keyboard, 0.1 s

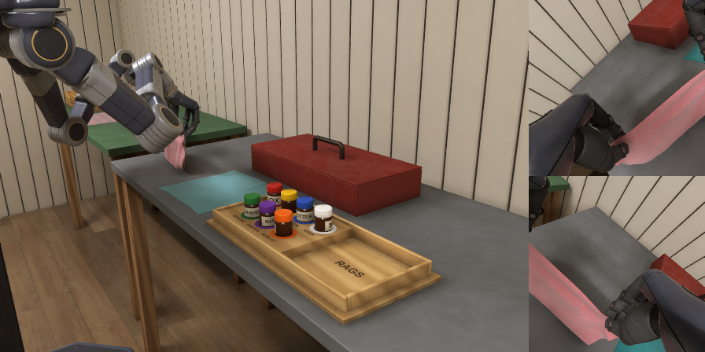R -261 335 1489, -4 100 7, 77 -1 64, 0, tips 16 37 125, 21 50 126, 4 49 125, -13 47 122, -27 49 109. L -355 338 1660, 3 100 -8, -96 1 -29, 0, tips 15 -35 124, 20 -50 125, 5 -48 125, -13 -47 121, -28 -49 109. Base. Camera 474, -1 32 95, 100 4 0

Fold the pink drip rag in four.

-
